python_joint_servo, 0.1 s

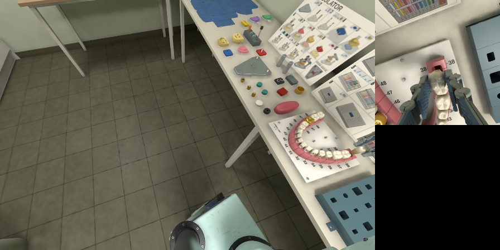R joints -9 37 -6 83 4 60 20, 588 54 113, -1 0 -100, -30 -95 0, 27. Torso joints 345. Base. Camera -48 192 614, 24 43 -87, 87 -49 0
arm.servo_j([-0.163, 0.642, -0.100, 1.456, 0.071, 1.054, 0.355])
arm.gripper.move(0.027)
torso.move(0.345)
base.move(0.000, 0.000, 0.000)

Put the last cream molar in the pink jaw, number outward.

arm.servo_j([-0.160, 0.675, -0.096, 1.479, 0.076, 0.999, 0.351])
arm.gripper.move(0.022)
